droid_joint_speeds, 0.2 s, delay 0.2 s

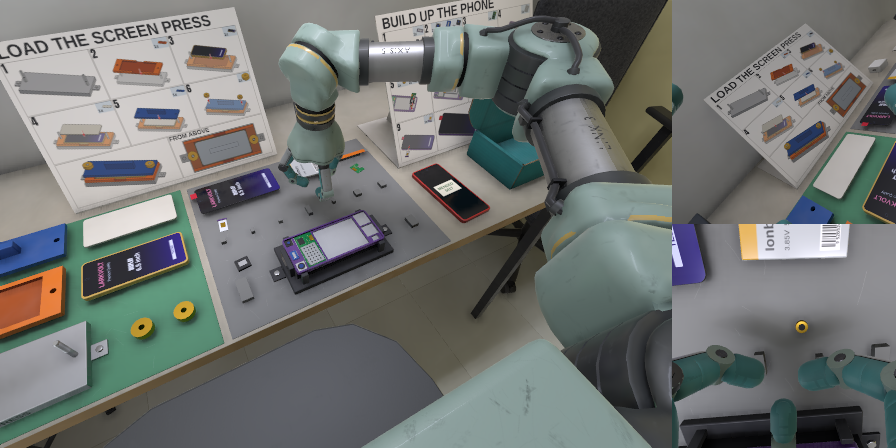R joints 96 41 -97 99 -120 101 -27, 526 -215 852, 7 0 -100, -59 -81 -4, 25, tips 0 -23 133, 17 10 133, -17 10 133. L joints 22 83 -20 126 -75 11 -115, 504 277 1046, 75 -66 -6, -66 -75 -1, 142, tips 0 82 147, 71 -41 147, -71 -41 147. Torso joints 251. Base. Head -27 49. Camera 95 -35 1284, 58 -30 -76, -45 -89 0

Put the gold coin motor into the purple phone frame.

[0.00, -0.02, -0.01, -0.04, 0.01, 0.02, -0.03, 0.89, 0.000, 0.003, -0.005, -0.012, -0.007, -0.008, 0.011, -0.007, -0.007, -0.01, 0.00, 0.00, 0.00, 0.01, 0.00, -0.01, 0.00, 0.000, 0.000, 0.000, 0.000, 0.000, 0.000, 0.000, 0.000, 0.000, 0.000, 0.000, 0.000, 0.00, 0.00, 0.00]
